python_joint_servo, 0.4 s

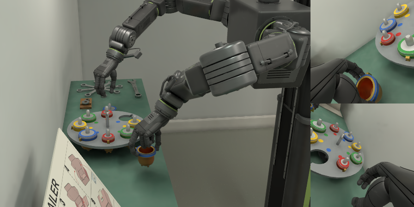R joints 100 54 -117 107 78 -34 19, 533 -175 890, 0 0 -100, 76 65 0, 24, tips 13 21 104, 20 57 105, 6 58 105, -8 35 54, -18 33 48. L joints 99 48 -126 133 37 -77 116, 435 180 854, 0 0 -100, -96 -29 0, 49, tips 12 -8 104, 20 -69 105, 5 -70 105, -8 -34 51, -17 -33 46. Torso joints 685. Base. Camera 539 1175 1419, -12 -91 -39, -99 13 1
right.servo_j([1.743, 0.944, -2.046, 1.867, 1.358, -0.589, 0.333])
right.gripper.move(0.024)
right.move_thumb(0.013, 0.021, 0.104)
right.move_index(0.020, 0.057, 0.105)
right.move_middle(0.006, 0.058, 0.105)
right.move_ring(-0.008, 0.035, 0.054)
right.move_little(-0.018, 0.033, 0.048)
left.servo_j([1.732, 0.836, -2.205, 2.321, 0.640, -1.351, 2.028])
left.gripper.move(0.049)
left.move_thumb(0.012, -0.008, 0.104)
left.move_index(0.020, -0.069, 0.105)
left.move_middle(0.005, -0.070, 0.105)
left.move_ring(-0.008, -0.034, 0.051)
left.move_little(-0.017, -0.033, 0.046)
torso.move(0.685)
base.move(0.000, 0.000, 0.000)

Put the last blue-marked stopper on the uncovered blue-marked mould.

right.servo_j([1.650, 1.073, -2.085, 1.768, 1.524, -0.479, -0.010])
right.move_index(0.020, 0.058, 0.105)
right.move_ring(-0.008, 0.034, 0.055)
right.move_little(-0.018, 0.033, 0.049)
left.servo_j([1.921, 0.841, -2.108, 2.355, 0.853, -1.173, 1.641])
left.gripper.move(0.034)
left.move_thumb(0.013, -0.025, 0.103)
left.move_index(0.019, -0.061, 0.104)
left.move_middle(0.005, -0.062, 0.104)
left.move_ring(-0.008, -0.034, 0.049)
left.move_little(-0.017, -0.033, 0.044)
